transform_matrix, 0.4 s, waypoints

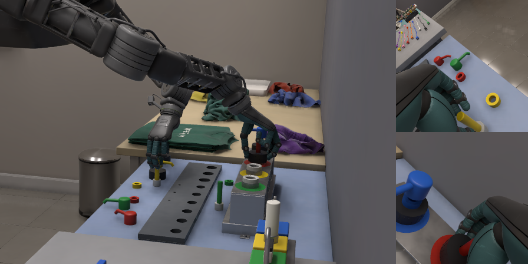R 598 75 129, 0 0 -100, 97 24 0, 42, tips 13 17 124, 24 73 125, 6 74 125, -10 42 56. L 309 104 70, 0 0 -100, 13 99 0, 25, tips 15 -27 124, 24 -67 126, 6 -67 125, -10 -40 66. Base. Camera 712 -1510 559, -17 96 -23, 98 19 4
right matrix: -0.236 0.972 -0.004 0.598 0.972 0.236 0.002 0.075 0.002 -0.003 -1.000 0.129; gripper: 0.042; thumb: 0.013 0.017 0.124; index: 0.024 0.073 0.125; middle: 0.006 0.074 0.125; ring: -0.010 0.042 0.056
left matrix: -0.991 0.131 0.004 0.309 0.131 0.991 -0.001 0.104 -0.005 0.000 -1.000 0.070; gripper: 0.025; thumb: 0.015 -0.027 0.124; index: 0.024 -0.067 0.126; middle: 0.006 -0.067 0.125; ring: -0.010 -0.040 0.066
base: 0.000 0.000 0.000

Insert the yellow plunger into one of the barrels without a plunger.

right matrix: 0.480 0.877 0.004 0.597 0.877 -0.480 -0.001 0.075 0.001 0.004 -1.000 0.128; gripper: 0.027; thumb: 0.020 0.062 0.107; index: 0.021 0.050 0.118; middle: 0.005 0.051 0.117; ring: -0.010 0.043 0.056
left matrix: -0.991 0.131 0.005 0.308 0.131 0.991 -0.001 0.105 -0.005 -0.001 -1.000 0.070; thumb: 0.015 -0.027 0.125; middle: 0.006 -0.067 0.126
